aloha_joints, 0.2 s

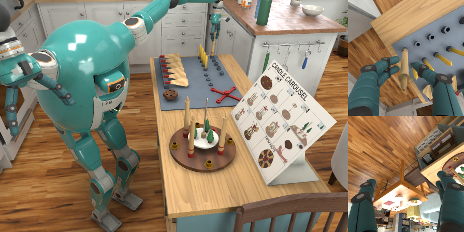R joints 97 127 -39 124 121 -92 -57, 334 -387 339, 34 0 -94, 0 100 0, 126, tips 0 -75 146, 12 74 147, -12 74 147. L joints 108 122 -115 48 -61 84 -135, 182 811 145, 0 0 -100, 21 -98 0, 27, tips 0 23 145, 12 -22 147, -12 -22 146. Torso joints 428. Base. Camera 901 -633 728, -46 66 -60, 82 58 1
[1.880, 2.137, -2.014, 0.830, -1.071, 1.472, -2.358, 0.22, 0.000, 0.023, 0.145, 0.012, -0.022, 0.147, -0.012, -0.022, 0.146, 1.684, 2.219, -0.686, 2.170, 2.118, -1.614, -0.995, 1.00, 0.000, -0.075, 0.146, 0.012, 0.074, 0.147, -0.012, 0.074, 0.147, 0.428, 0.000, 0.000, 0.000]

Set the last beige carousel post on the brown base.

[1.878, 2.134, -2.034, 0.835, -1.057, 1.456, -2.359, 0.22, 0.000, 0.023, 0.145, 0.012, -0.022, 0.146, -0.012, -0.022, 0.146, 1.684, 2.218, -0.687, 2.170, 2.117, -1.614, -0.995, 1.00, 0.000, -0.075, 0.146, 0.012, 0.074, 0.147, -0.012, 0.074, 0.147, 0.428, 0.000, 0.000, 0.000]
